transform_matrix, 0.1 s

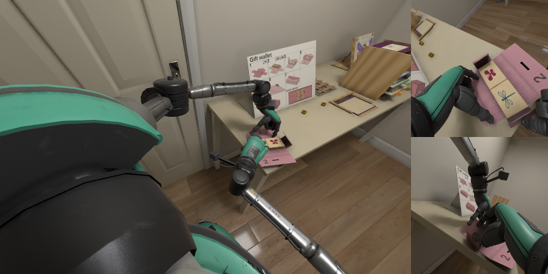R 460 200 63, 63 37 -69, 75 -6 66, 6, tips 15 32 125, 16 62 125, 6 44 75, -9 40 66, -22 39 60. L 572 188 28, -32 3 -95, -68 69 25, 67, tips 15 13 123, 16 -97 126, 7 -43 75, -10 -40 66, -21 -39 60. Base. Head 45 45. Camera 101 57 515, 43 50 -75, 70 -71 -7
right matrix: -0.195 0.753 0.629 0.460 0.929 -0.065 0.365 0.200 0.316 0.655 -0.686 0.063; gripper: 0.006; thumb: 0.015 0.032 0.125; index: 0.016 0.062 0.125; middle: 0.006 0.044 0.075; ring: -0.009 0.040 0.066; little: -0.022 0.039 0.060
left matrix: -0.660 -0.682 -0.316 0.572 -0.725 0.688 0.028 0.188 0.198 0.248 -0.948 0.028; gripper: 0.067; thumb: 0.015 0.013 0.123; index: 0.016 -0.097 0.126; middle: 0.007 -0.043 0.075; ring: -0.010 -0.040 0.066; little: -0.021 -0.039 0.060
base: 0.000 0.000 0.000
head: 0.780 0.782

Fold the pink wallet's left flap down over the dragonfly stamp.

right matrix: -0.175 0.753 0.634 0.472 0.923 -0.099 0.372 0.190 0.343 0.650 -0.678 0.064; gripper: 0.007; index: 0.015 0.062 0.126; ring: -0.009 0.040 0.067; little: -0.021 0.039 0.060
left matrix: -0.656 -0.679 -0.328 0.570 -0.728 0.685 0.037 0.189 0.200 0.263 -0.944 0.023; index: 0.016 -0.095 0.127
head: 0.778 0.781
